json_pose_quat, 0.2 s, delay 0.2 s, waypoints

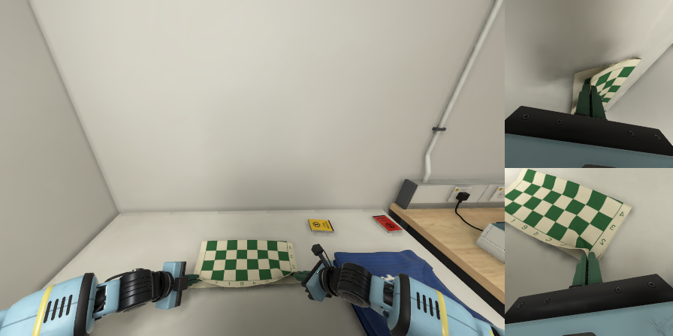R 476 -163 887, 54 44 -72, 67 -74 5, 2. L 467 199 885, 57 -40 -72, 79 2 61, 2. Base. Head 0 25. Camera 107 0 1473, 91 0 -42, 0 -100 0
{"right": {"position": [0.476, -0.163, 0.887], "rotation": [0.113, -0.862, -0.340, -0.359], "gripper": 0.002}, "left": {"position": [0.467, 0.199, 0.885], "rotation": [0.364, 0.696, 0.613, 0.088], "gripper": 0.002}, "base": [0.000, 0.000, 0.000], "head": [0.001, 0.437]}

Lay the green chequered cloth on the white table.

{"right": {"rotation": [0.118, -0.863, -0.336, -0.358], "gripper": 0.000}, "left": {"position": [0.467, 0.200, 0.885], "rotation": [0.365, 0.697, 0.611, 0.087], "gripper": 0.000}, "base": [0.000, 0.001, 0.000], "head": [0.000, 0.440]}
